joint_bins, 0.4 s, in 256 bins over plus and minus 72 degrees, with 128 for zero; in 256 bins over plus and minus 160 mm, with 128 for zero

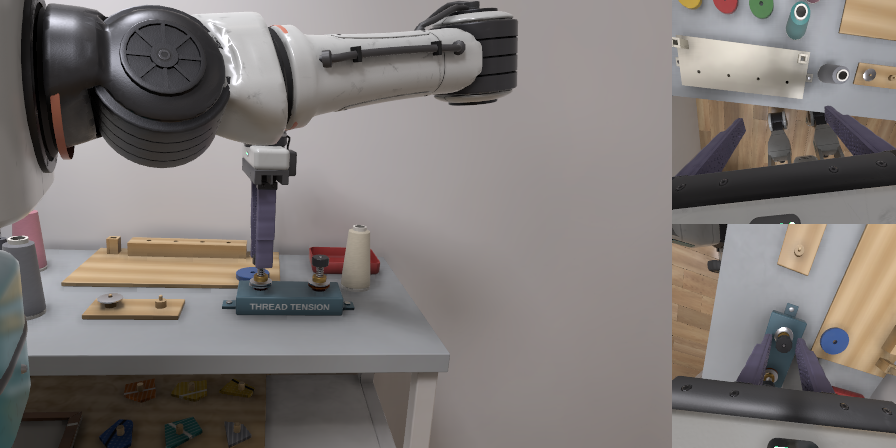R joints -27 101 26 118 -82 85 127, 359 -399 84, 0 0 -100, 100 -8 0, 39. L joints 112 24 -86 106 -67 97 -96, 369 53 208, 0 0 -100, 0 -100 0, 128. Torso joints 291. Base. Camera -343 -218 316, 89 -38 -24, -38 -92 6

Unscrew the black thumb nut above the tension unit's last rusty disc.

137 123 128 126 128 138 139 77 128 128 128 128 128 128 128 255 128 128 128 128
